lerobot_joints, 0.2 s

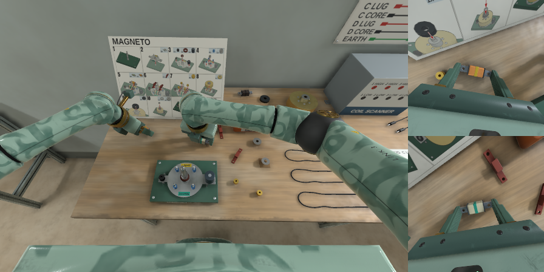R joints 71 6 -87 81 86 -106 -52, 486 10 20, 19 -7 -98, -33 -94 0, 68. L joints 53 50 -62 98 79 -71 -152, 534 239 23, 35 -25 -90, -58 -82 0, 68. Torso joints 333. Base. Head 0 55. Camera 140 0 538, 57 0 -82, 0 -100 0
{"right_j1.pos": 70.7, "right_j2.pos": 6.1, "right_j3.pos": -86.5, "right_j4.pos": 81.0, "right_j5.pos": 85.9, "right_j6.pos": -106.0, "right_j7.pos": -51.7, "right_grip.pos": 62, "left_j1.pos": 52.7, "left_j2.pos": 49.9, "left_j3.pos": -62.1, "left_j4.pos": 98.0, "left_j5.pos": 78.6, "left_j6.pos": -71.3, "left_j7.pos": -152.1, "left_grip.pos": 62, "t1.pos": 332.6, "forward.pos": 0.0, "left.pos": 0.0, "turn_left.pos": 0.0, "pan.pos": 0.0, "tilt.pos": 55.1}

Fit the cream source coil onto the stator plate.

{"right_j1.pos": 70.8, "right_j2.pos": 6.2, "right_j3.pos": -86.5, "right_j4.pos": 81.2, "right_j5.pos": 86.0, "right_j6.pos": -106.2, "right_j7.pos": -51.5, "right_grip.pos": 53, "left_j1.pos": 52.7, "left_j2.pos": 49.9, "left_j3.pos": -62.1, "left_j4.pos": 98.0, "left_j5.pos": 78.6, "left_j6.pos": -71.3, "left_j7.pos": -152.1, "left_grip.pos": 53, "t1.pos": 332.6, "forward.pos": 0.0, "left.pos": 0.0, "turn_left.pos": 0.0, "pan.pos": 0.1, "tilt.pos": 55.1}
